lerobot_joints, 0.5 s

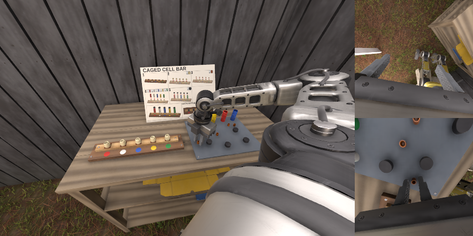R joints 75 93 -92 126 -100 76 -54, 295 -380 20, 0 0 -100, -100 3 0, 22. L joints -4 127 25 107 131 -95 29, 340 331 319, 0 0 -100, 0 -100 0, 110. Torso joints 410. Base. Head -44 38. Camera 102 -60 438, 57 -54 -62, -69 -72 0
{"right_j1.pos": 74.8, "right_j2.pos": 92.9, "right_j3.pos": -92.2, "right_j4.pos": 126.2, "right_j5.pos": -100.0, "right_j6.pos": 75.7, "right_j7.pos": -53.7, "right_grip.pos": 20, "left_j1.pos": -4.4, "left_j2.pos": 126.7, "left_j3.pos": 25.5, "left_j4.pos": 107.0, "left_j5.pos": 130.8, "left_j6.pos": -95.0, "left_j7.pos": 28.8, "left_grip.pos": 100, "t1.pos": 410.3, "forward.pos": 0.0, "left.pos": 0.0, "turn_left.pos": 0.0, "pan.pos": -43.9, "tilt.pos": 38.3}

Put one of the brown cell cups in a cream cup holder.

{"right_j1.pos": 76.6, "right_j2.pos": 90.7, "right_j3.pos": -89.7, "right_j4.pos": 127.4, "right_j5.pos": -98.1, "right_j6.pos": 79.7, "right_j7.pos": -50.8, "right_grip.pos": 8, "left_j1.pos": -4.5, "left_j2.pos": 126.7, "left_j3.pos": 25.5, "left_j4.pos": 107.0, "left_j5.pos": 130.8, "left_j6.pos": -95.0, "left_j7.pos": 28.8, "left_grip.pos": 100, "t1.pos": 410.3, "forward.pos": -0.1, "left.pos": 0.0, "turn_left.pos": 0.0, "pan.pos": -43.8, "tilt.pos": 38.3}
